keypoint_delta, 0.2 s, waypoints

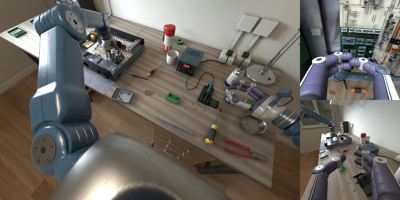R 295 366 268, -56 17 81, 82 0 57, 19, tips 0 -18 145, 12 17 147, -12 18 147. L -230 555 644, 10 99 -6, 50 0 86, 0, tips 0 6 128, 12 -2 129, -12 -3 129. Camera 607, -1 86 52, 100 1 0

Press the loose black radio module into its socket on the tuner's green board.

R500500501496501497503501502t500499500i500501499m500501500 L497502501503500504499500496t500501501i500499501m500498502
